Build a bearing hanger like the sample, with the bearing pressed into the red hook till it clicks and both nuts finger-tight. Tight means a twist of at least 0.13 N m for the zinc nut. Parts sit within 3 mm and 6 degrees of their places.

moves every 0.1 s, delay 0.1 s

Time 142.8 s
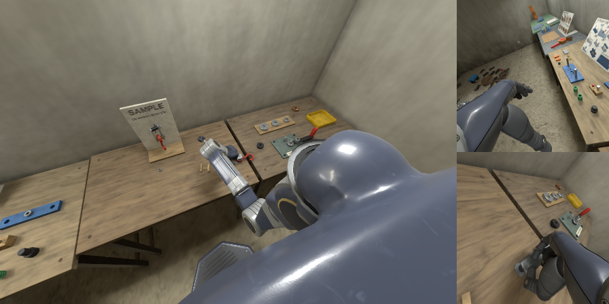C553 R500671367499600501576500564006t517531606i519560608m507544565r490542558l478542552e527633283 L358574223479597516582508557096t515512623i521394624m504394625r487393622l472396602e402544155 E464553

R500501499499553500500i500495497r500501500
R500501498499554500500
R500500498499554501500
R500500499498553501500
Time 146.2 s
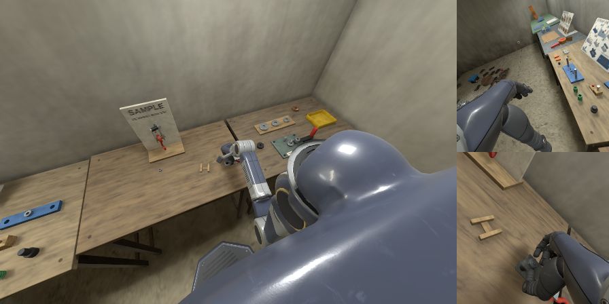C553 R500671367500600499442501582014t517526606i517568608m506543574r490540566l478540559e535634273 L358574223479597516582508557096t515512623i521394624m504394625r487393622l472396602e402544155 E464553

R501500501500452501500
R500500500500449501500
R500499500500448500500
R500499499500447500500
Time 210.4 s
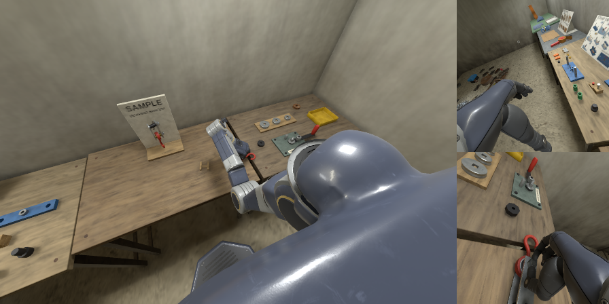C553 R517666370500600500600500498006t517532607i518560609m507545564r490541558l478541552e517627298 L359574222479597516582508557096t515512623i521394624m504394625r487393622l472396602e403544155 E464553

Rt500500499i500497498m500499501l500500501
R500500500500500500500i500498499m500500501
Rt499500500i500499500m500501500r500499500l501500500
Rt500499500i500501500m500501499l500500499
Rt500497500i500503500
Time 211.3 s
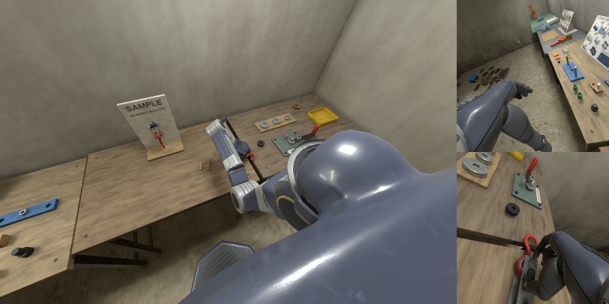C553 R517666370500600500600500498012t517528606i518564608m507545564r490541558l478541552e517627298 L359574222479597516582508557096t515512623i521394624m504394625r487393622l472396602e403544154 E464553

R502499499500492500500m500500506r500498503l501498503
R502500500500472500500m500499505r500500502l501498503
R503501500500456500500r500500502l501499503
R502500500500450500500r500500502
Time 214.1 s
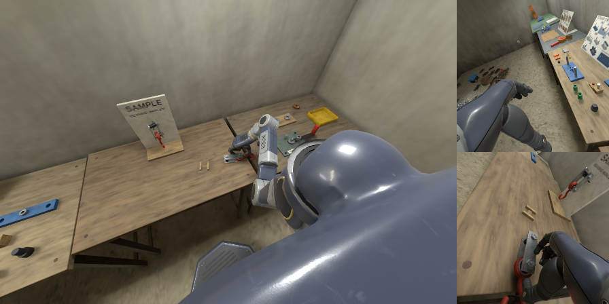C553 R516665372500600501400500502035t514511616i516577614m507543574r490540566l479539559e534628301 L358574223479597516582508557096t515512623i521394624m504394625r487393622l472396602e402544155 E464553

R500501499i499513505
R500494499498502499500i499513503
R502490500497507499500t501500500i500511501
R505491501496513500500i500501499
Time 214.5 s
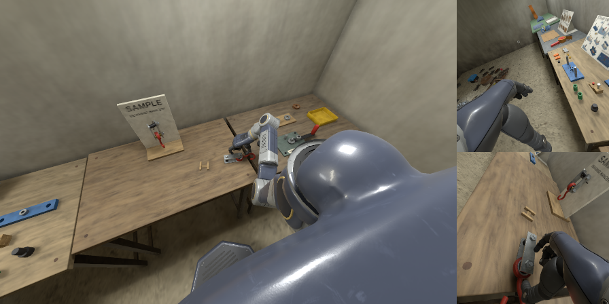C553 R516664371499600500400499504043t515509617i515589620m507543574r490540566l479539559e534628302 L358574223479597516582508557096t515512623i521394624m504394625r487393622l472396602e402544155 E464553

R508495500495516501500i500495498
R509497500495517501500i500493499
R510499500495517501500
R510501501495517502500i500498500
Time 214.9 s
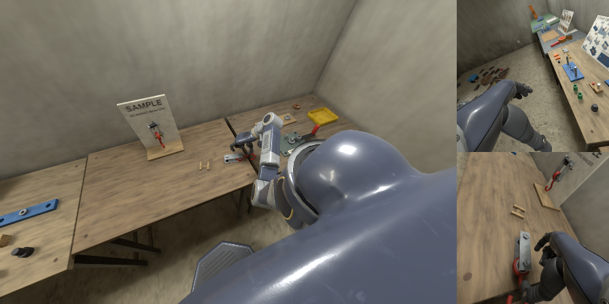C553 R519661372498600493403500526042t515509617i515587618m507543574r490540566l479539559e534629300 L358574222479597516582508557096t515512623i521394624m504394625r487393622l472396602e402544155 E464553

R510501501495517502500
R509501501495516502500
R509502501496516502500
R510502501496517503500
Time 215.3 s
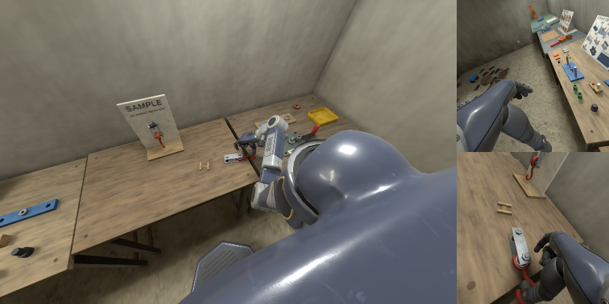C553 R522661372492599486413500550041t515509617i515585618m507543574r490540566l479539559e534630297 L358574223479597516582508557096t515512623i521394624m504394625r487393622l472396602e402544154 E464553

R510502500496517504500
R509502500496517504500
R509502500496517503500
R510502501497516504500
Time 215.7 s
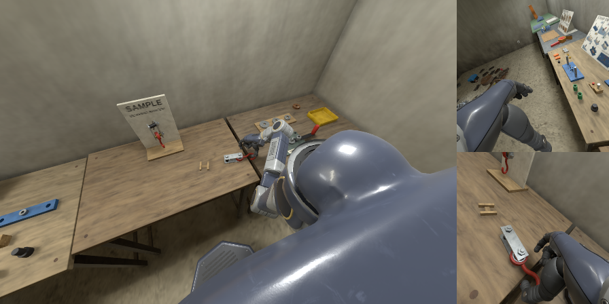C553 R525662372484597484427499568041t515509617i515585618m507543574r490540566l479539559e533631294 L358574223479597516582508557096t515512623i521394624m504394625r487393622l472396602e402544155 E464553

R510502500497516504500
R510503500497517504500
R509503500498517505500
R509503499498517505500
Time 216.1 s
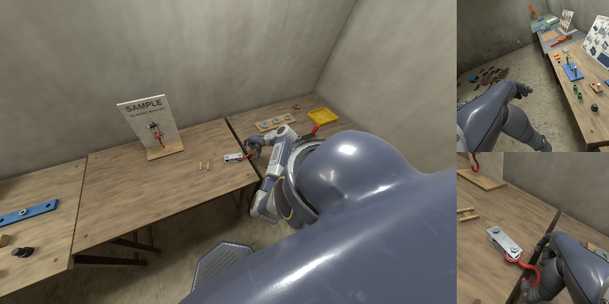C553 R529663373473595484450500587041t515509617i515585618m507543574r490540566l479539559e533632290 L358574223479597516582508557096t515512623i521394624m504394625r487393622l472396602e402544155 E464553

R509502499498516505500
R509502500498516505500
R509503500499515504500
R508502499499513504500
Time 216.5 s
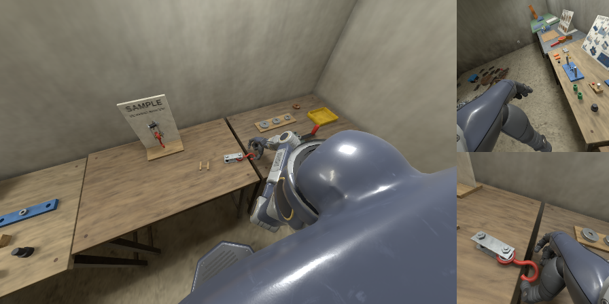C553 R533665373462592489473500596041t515509617i515585618m507543574r490540566l479539559e533633285 L358574223479597516582508557096t515512623i521394624m504394625r487393622l472396602e402544155 E464553

R505502499500510503500
hold
R501500499500501500500
hold
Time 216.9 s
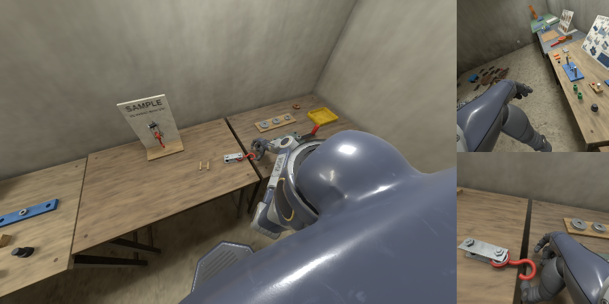C553 R535665373457590495488500599041t515509617i515585618m507543574r490540566l479539559e533634281 L358574223479597516582508557096t515512623i521394624m504394625r487393622l472396602e402544155 E464553

hold
R498505499
R495511499
R495513499
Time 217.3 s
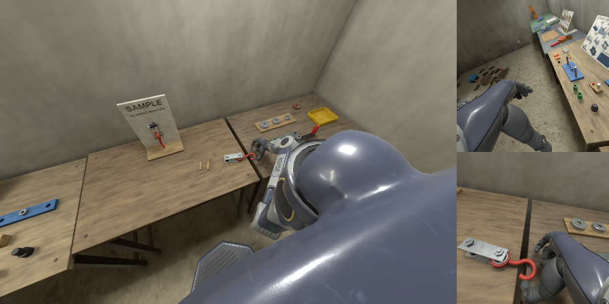C553 R534666373457590495488500599041t515509617i515585618m507543574r490540566l479539559e533634280 L358574223479597516582508557096t515512623i521394624m504394625r487393622l472396602e402544155 E464553

R496513499
R498514499
R500512499
R501507499
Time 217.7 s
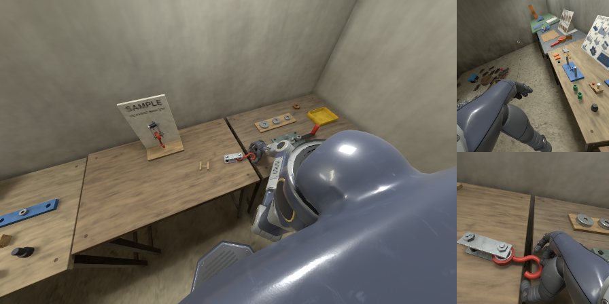C553 R532672373457590495488500599041t515509617i515585618m507543574r490540566l479539559e533634278 L358574223479597516582508557096t515512623i521394624m504394625r487393622l472396602e402544155 E464553

hold
hold
hold
Rt500505493i501495493
hold
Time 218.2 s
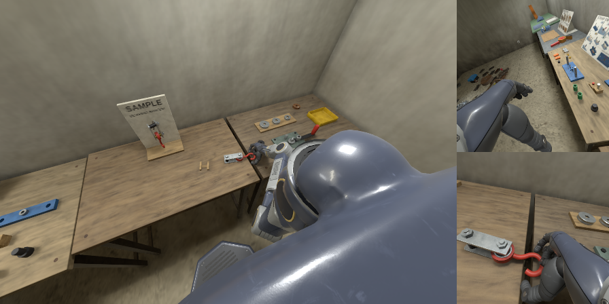C553 R532674373457590495488500599041t515509617i515585618m507543574r490540566l479539559e533634278 L358574223479597516582508557096t515512623i521394624m504394625r487393622l472396602e402544155 E464553

Rt500504493i500496493
Rt500504495i500496495
Rt501504497
Ri501496499
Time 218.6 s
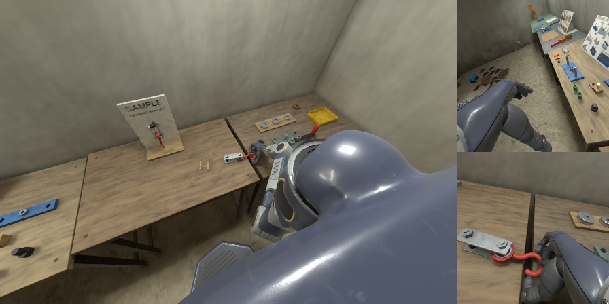C553 R532674373457590495488500599031t515515608i516578609m507543574r490540566l479539559e533634278 L358574223479597516582508557096t515512623i521394624m504394625r487393622l472396602e402544155 E464553

Rt500499501
Rt500502499i500497499
Rt500505499i500496498m500500497r500500497l500501498
Rl501500497
Rt500505499i500496499m500500497r500500497l501501497
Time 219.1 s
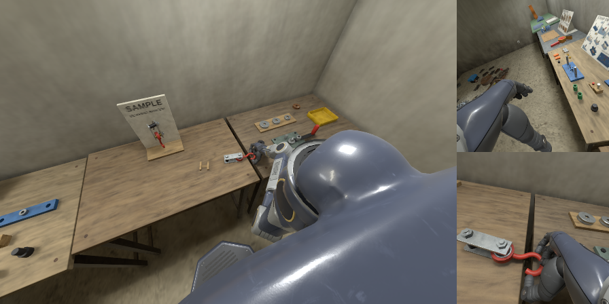C553 R532674373457590495488500599027t516517607i516576608m507543573r490540565l479539559e533634278 L358574223479597516582508557096t515512623i521394624m504394625r487393622l472396602e402544155 E464553

R500500501500499501500m500500497r500500497l501501498
R500500501500498501500m500500497l500500498
R501499501500497500500i501495499m500500497r499500497l500500498
R501499501500497500500
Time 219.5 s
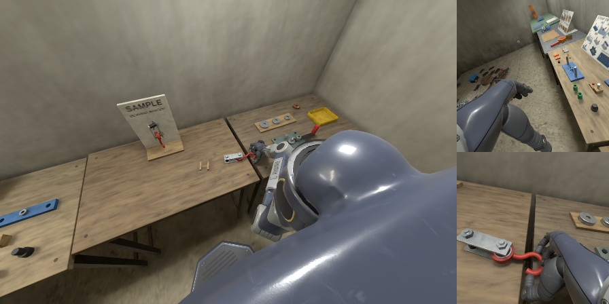C553 R532674373457590494486500599027t516518607i516576607m507543569r491540561l479540555e533634279 L358574223479597516582508557096t515512623i521394624m504394625r487393622l472396602e402544155 E464553

R500500501500498500500m500500497r500501498l500501498
R500500501500498500500
R500499501500498500500
R501499501500498500500m500501499r499501499l500501499
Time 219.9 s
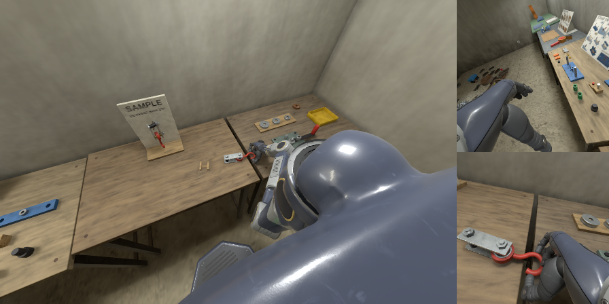C553 R532674374457590493483500598027t516518607i516576608m507543565r490541559l479540553e533633281 L358574223479597516582508557096t515512623i521394624m504394625r487393622l472396602e402544155 E464553

R501500500
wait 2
Rt500503499i500497499
Rt500501500i500499500
Rt500499500i500501500
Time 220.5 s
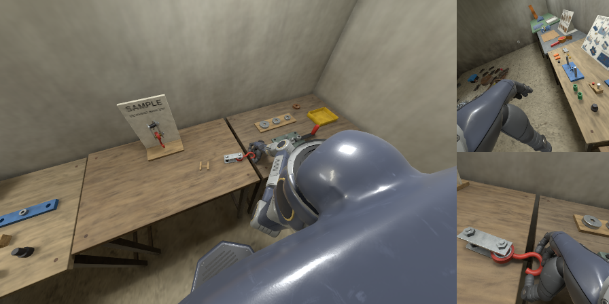C553 R532674374457590492481500598027t516518607i516576608m507544564r490542558l478541552e533633282 L358574223479597516582508557096t515512623i521394624m504394625r487393622l472396602e402544155 E464553

Rt499498501i500502500
Rt499496502i499503502
Rt499495504i499504504
Rt499493509i499507510m500499504r500500502l500500502
Rt500495507i500505508m500499507l500500503
Rm500499507r500499506l500500504
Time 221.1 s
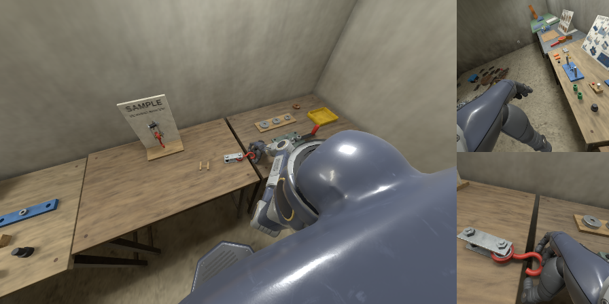C553 R532674374457590492481500598037t515512612i515583614m507544565r490542558l478541552e533633282 L358574223479597516582508557096t515512623i521394624m504394625r487393622l472396602e402544155 E464553

Rt501499502i500500501m500500505l501498505
R501498500m500500503r500499504l501498503
R500490500500498499500l501499503
R500482500500495498500r500500502
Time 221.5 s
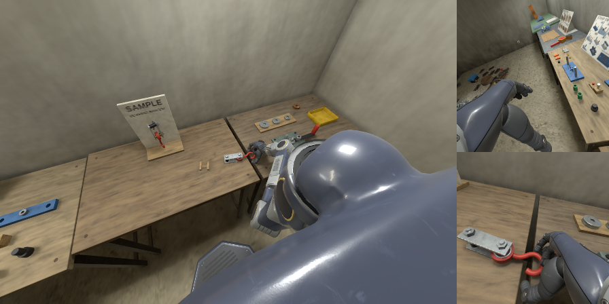C553 R532674374457590492481500598041t515509617i515585618m507543573r490541564l479540558e533633282 L358574223479597516582508557096t515512623i521394624m504394625r487393622l472396602e402544155 E464553

R498484499501489497500l500500501
R496489499502484496500
R494492500502483495500
R494494499502483495500
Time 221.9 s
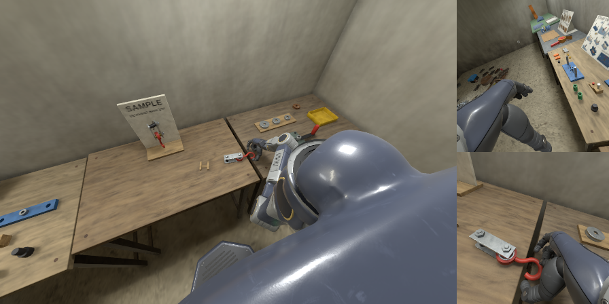C553 R531668374463592487466500594041t515508617i515585618m507543574r490541566l479539559e533633287 L358574223479597516582508557096t515512623i521394624m504394625r487393622l472396602e402544155 E464553

R493494498503482495500m500500501
R493494499503482495500
R492495499503482495500
R492495498504482496500
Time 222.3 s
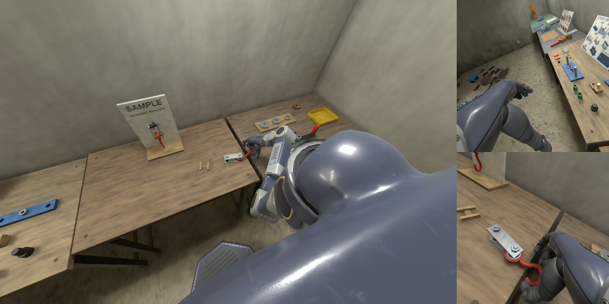C553 R528665373475595483442500581041t515508617i515585618m507543574r490541566l478539559e533631292 L358574223479597516582508557096t515512623i521394624m504394625r487393622l472396602e402544155 E464553

R492495498504482496500
R492495498504483496500
R492495498504483497500
R492495498505482497500
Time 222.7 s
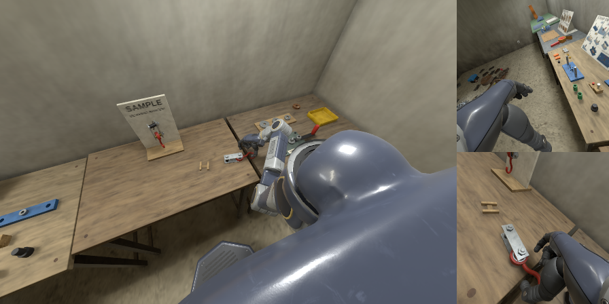C553 R525663373487598483422500563041t515508617i515585618m507543574r490541566l478539559e534630296 L358574223479597516582508557096t515512623i521394624m504394625r487393622l472396602e402544155 E464553

R492496497505482497500
R492496497505483498500
R493496498506483498500
R493496498506482498500
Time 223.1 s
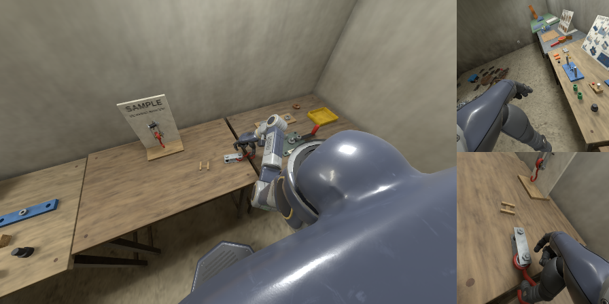C553 R521662372495599488408500539041t515508617i515585618m507543574r490541566l478539559e534629299 L358574223479597516582508557096t515512623i521394624m504394625r487393622l472396602e402544155 E464553

R492496497505483499500
R493496497505484500500
R494497497505485500500
R495497498504488500500
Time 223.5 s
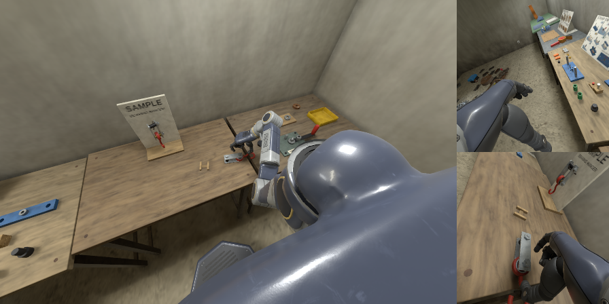C553 R518660371499600496401500514041t515508617i515585618m507543574r490541566l478539559e534628301 L358574223479597516582508557096t515512623i521394624m504394625r487393622l472396602e402544154 E464553

R498498499502493500500
hold
hold
R500505499t500502496i500496494
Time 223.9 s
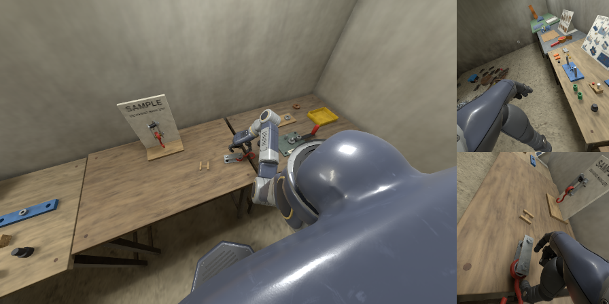C553 R516659371500600500400500502041t515508617i515585618m507543574r490541566l478539559e534628302 L358574222479597516582508557096t515512623i521394624m504394625r487393622l472396602e402544154 E464553

R500510499t501511489i501488489
R501511499t501511490
R501509499t501510494i502491496
R501505500i501494499
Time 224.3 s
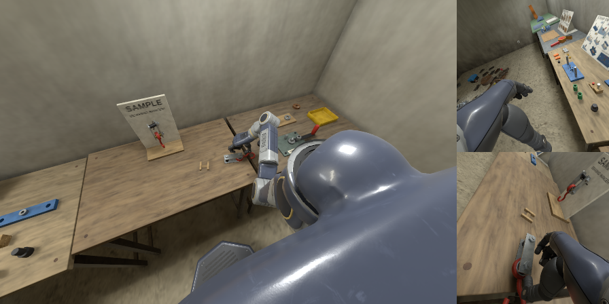C553 R516663371500600500400500502026t516518608i516575608m507543574r490541566l478539559e534628302 L358574222479597516582508557096t515512623i521394624m504394625r487393622l472396602e402544154 E464553

R501502500
Ri500498500
hold
Rt500501499
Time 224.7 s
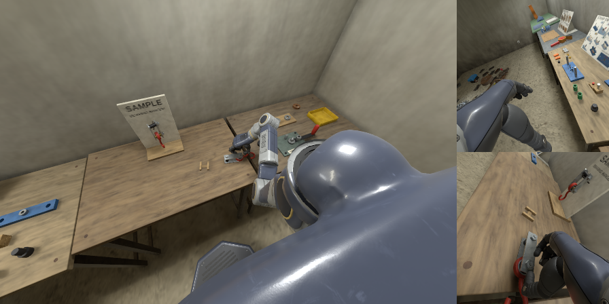C553 R516664371500600500400500502018t517523607i517569607m507543574r490541566l478539559e534628301 L358574222479597516582508557096t515512623i521394624m504394625r487393622l472396602e402544154 E464553

Rt500502499i500497499m500500499
R500500499500499500500t500503500i500497500m500501500
R500500499500497500500t501504500i501495500
R501500500500496500500t501504500
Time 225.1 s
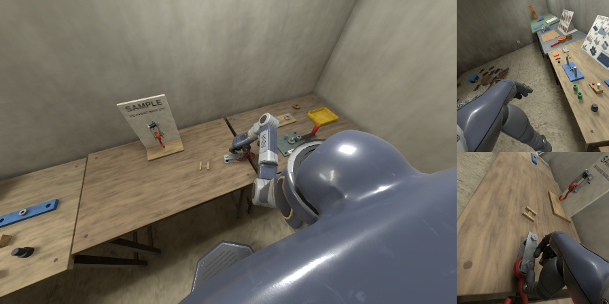C553 R516664371500600500400500501014t517526606i517566607m507544574r490541566l478539559e534628301 L358574223479597516582508557096t515512623i521394624m504394625r487393622l472396602e402544155 E464553

R501501500500496500500t501503500i501495500
R501501500500496500500t500503500i500495500
R501501499500496500500t500503500i500495500
R501500499500497500500t500503500i500495500
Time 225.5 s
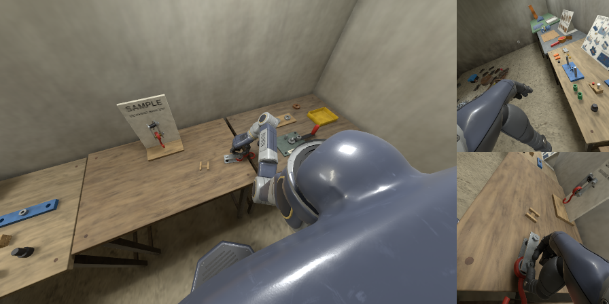C553 R516665371500600500400500494007t518530606i518560608m507544574r490541566l478539559e534627303 L358574222479597516582508557096t515512623i521394624m504394625r487393622l472396602e402544154 E464553

R501500499500497500500t500503500i500498500
R501501500500496500500t500504500i500501500
R501502500500496500500t500504500
R501502500500496500500
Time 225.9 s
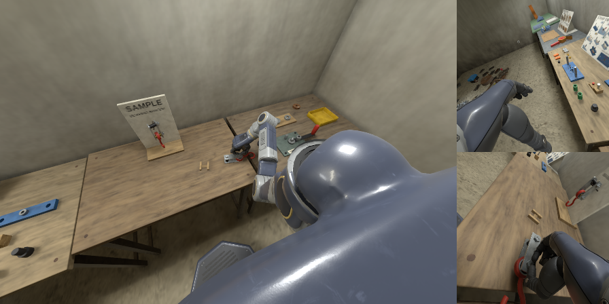C553 R516665371500600500401500489002t518534606i519558607m507544574r490541566l478539559e535627304 L358574223479597516582508557096t515512623i521394624m504394625r487393622l472396602e402544155 E464553

R500502499500496500500t500506497i501493497m500500498r500500499l500500499
R499503499500497500500t502514492i503485492m500500497r500500497l501500497
R500503499500499500500t502519487i504481487m500500497
R501503499500511500500m500500497r500500497l501501497
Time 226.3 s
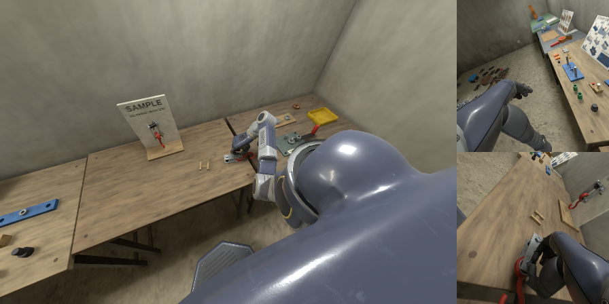C553 R516665371500600500401500484000t518536605i519556606m507544573r490540565l478539558e535626306 L358574223479597516582508557096t515512623i521394624m504394625r487393622l472396602e402544155 E464553

R501503500500524500500t502520487i504481488m500500497r500500497
R501503500500530500500t503520487m500500497l500500498
R501503500500532500500m500500497r500500497l500500498
R502503500500532500500
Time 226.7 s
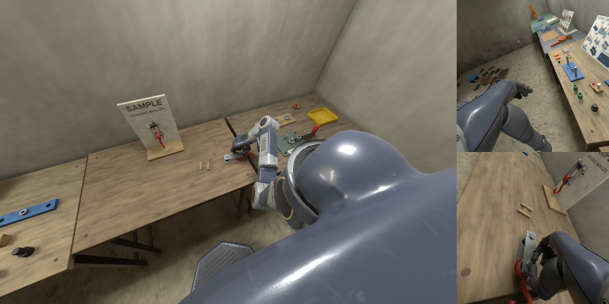C553 R516665372500600500402500519000t516536606i519556607m507544568r490540561l479540555e534629299 L358574223479597516582508557096t515512623i521394624m504394625r487393622l472396602e402544155 E464553

R502503500500532500500i504481487m500500497r500501497l500501498
R502503499500532500500
R502504499500530500500m500500497r500501498l500501498
R502506499500519500500
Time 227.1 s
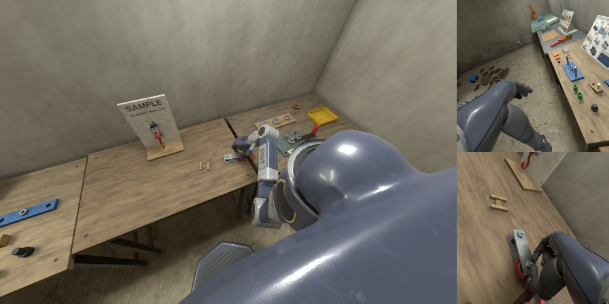C553 R516665372500600500421500562000t515536606i519556607m507544565r490541558l478541552e533633286 L358574223479597516582508557096t515512623i521394624m504394625r487393622l472396602e402544155 E464553

R501508498
R501511499t507520486m500501499r500501499
R501514499499503500500
R502514498499517500500t506520487r500501499
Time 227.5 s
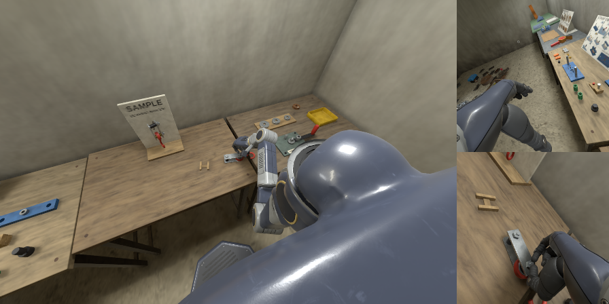C553 R516666372500600501428499570000t515536605i519555606m507544563r490542557l478541551e533633283 L358574223479597516582508557096t515512623i521394624m504394625r487393622l472396602e402544156 E464553

R502514498498531500500
R502514498498536500500
R502513497498537500500
R502513497498538500500
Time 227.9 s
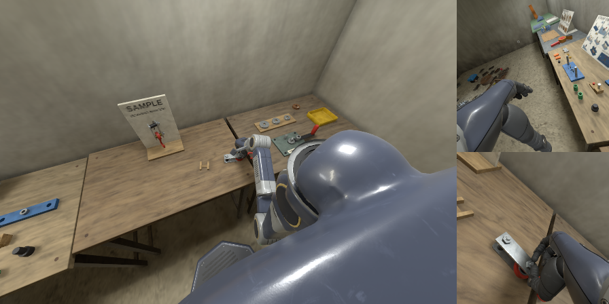C553 R517666373500600501459499591000t513536605i519556606m507545563r490542556l478541551e534634276 L358574223479596516582508557096t515512623i521394624m504394625r487393622l472396602e402544156 E464553

R501513497499535499500
R501513498499522499500
R500513498
R500513498498502500500
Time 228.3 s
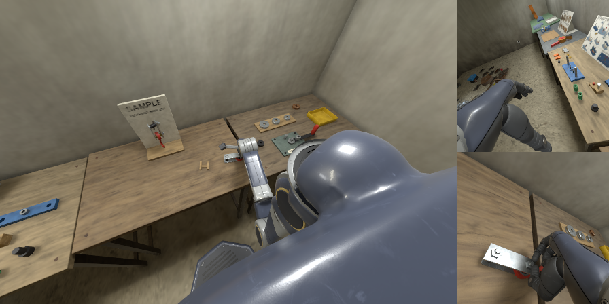C553 R517666372500600502506498600000t512536604i519555606m507545563r490542556l478541551e535634273 L358574223479596516582508557096t515512623i521394624m504394625r487393622l472396602e402544156 E464553

hold
R500512498498499499500t508518490i504483490
R500510498498494499500t507514493i503487493m500500499r500501499l500501499
R500508499498489500500t507510495i502490495
R500504499498491500500t506508497i501492497
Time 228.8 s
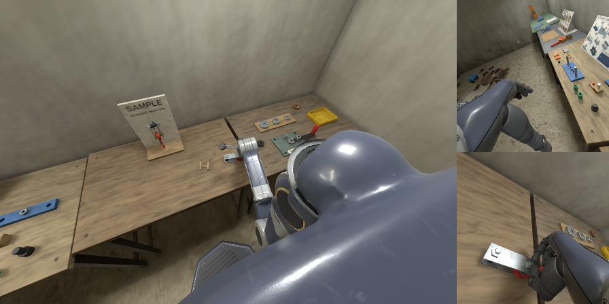C553 R517666372500600502502498600000t512536605i519555606m507545563r490543556l478542551e535634272 L358574223479597516582508557096t515512623i521394624m504394625r487393622l472396602e402544156 E464553

R499501498t505506498i501494498
R499501498t504505498i501495498
Rt504504498i501496499m500500501
Ri500497499
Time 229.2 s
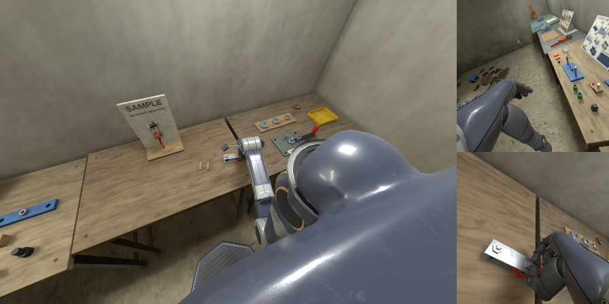C553 R517665371500600500494500600000t514536605i519555606m507545562r490543555l478542550e535634272 L358574223479597516582508557096t515512623i521394624m504394625r487393622l472396602e402544155 E464553

Rt503503498
Rt501502499i500498499
Rt499501500i500499500
Rt499499500i500501500
Rt499498500i500502500
R500501499t500496500i500504500
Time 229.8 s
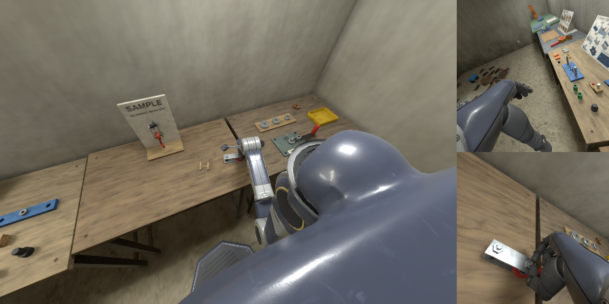C553 R517665371500600500494500600000t515535605i519555606m507545563r490543555l478542550e535634272 L358574223479597516582508557096t515512623i521394624m504394625r487393622l472396602e402544155 E464553

Rt500495501i500505500
Rt501490501i499512501m500499505r500498504l500500503
Rt502490501i498513501m500499506l500499504
Rt502495501i499507501m500500506r500498507l501497506
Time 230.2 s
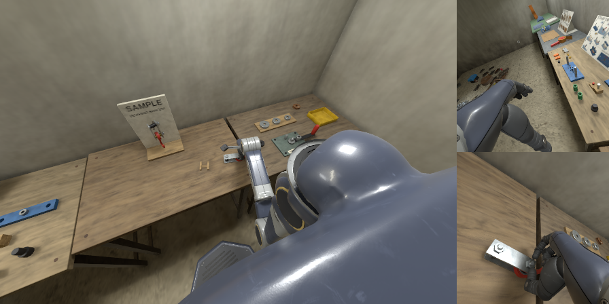C553 R517666371500600500494500600013t515527606i518565607m507544566r490542557l478542552e535634272 L358574223479597516582508557096t515512623i521394624m504394625r487393622l472396602e402544155 E464553

Rt501501500i499501501m499500506r500499503l501499503
Rm499499505r500500502l501498503
Rr500500502l501499503
Ri500499500
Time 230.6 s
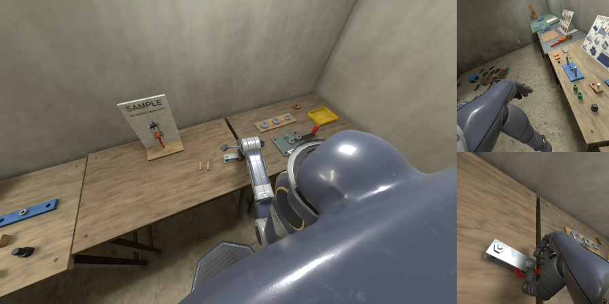C553 R517666371500600500494500600016t517525606i517568608m506544573r490541562l479540556e535634272 L358574223479597516582508557096t515512623i521394624m504394625r487393622l472396602e402544155 E464553

Rm500500501r500500502l500500502
Rr500500502
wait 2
R501500499500502500500t501505500i501495500r500500501
R501500499500503500500
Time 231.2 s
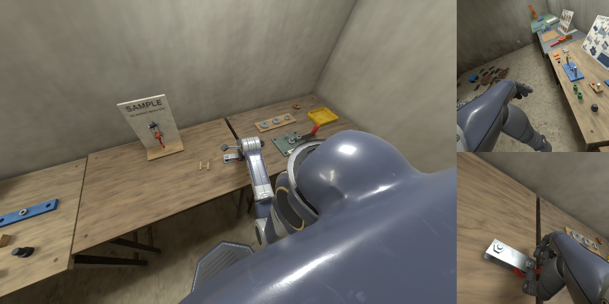C553 R517666371500600500495500600014t517526606i517568608m506543574r490541565l479539559e535634272 L358574223479597516582508557096t515512623i521394624m504394625r487393622l472396602e402544155 E464553

R500500499500503500500i500495500
R500501500500504500500t500502500i500495500
R500501500500504500500i501495500
R500500500500503500500t500502500i501495500
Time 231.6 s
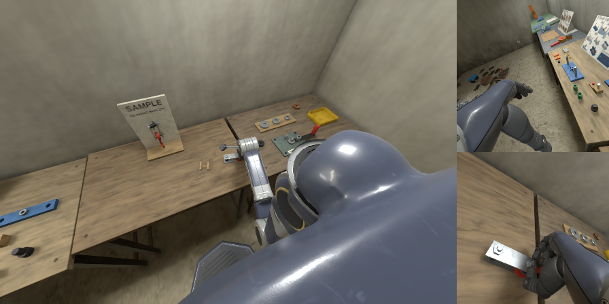C553 R517666371500600500499500600006t518531606i518562608m506543574r490540566l479539559e535634272 L358574223479597516582508557096t515512623i521394624m504394625r487393622l472396602e402544155 E464553

R501500499500502500500t500497500
Rt500503498i500496497m500500499r500500499l500500499
R501501499m500500498r500500498
Rt501505499i501496498l500500498
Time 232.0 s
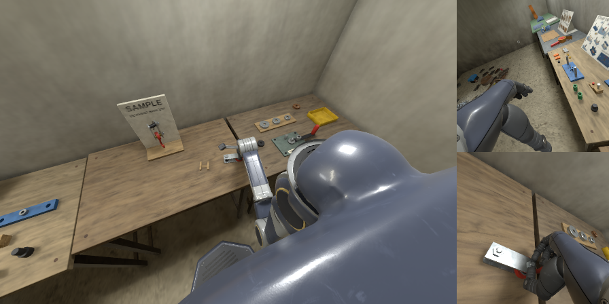C553 R516666371500600500503500600005t517531606i518559608m506543573r490540565l479539559e535634271 L358574223479597516582508557096t515512623i521394624m504394625r487393622l472396602e402544155 E464553

Ri501494498m500500498r500500498
R501501500500501500500t500504498i501493497m500500498
Rt500505497i501492496r499500498l501501499
Rt501506497m500500498
